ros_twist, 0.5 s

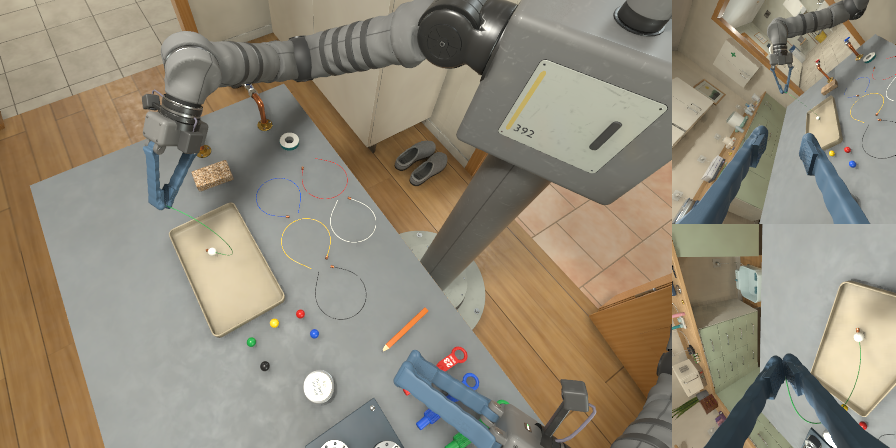R 527 -566 224, 69 1 -72, -72 7 -69, 0. L 565 -44 302, -9 -99 -14, -52 16 -84, 40. Camera 664 -120 815, -40 -22 -89, -52 86 3

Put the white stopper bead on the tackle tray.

right_twist: {linear: {x: 0.009, y: 0.031, z: -0.060}, angular: {x: 0.02, y: 0.05, z: -0.02}}
right_gripper: {position: 0.000}
left_twist: {linear: {x: 0.000, y: 0.000, z: 0.000}, angular: {x: 0.00, y: 0.00, z: 0.00}}
left_gripper: {position: 0.040}
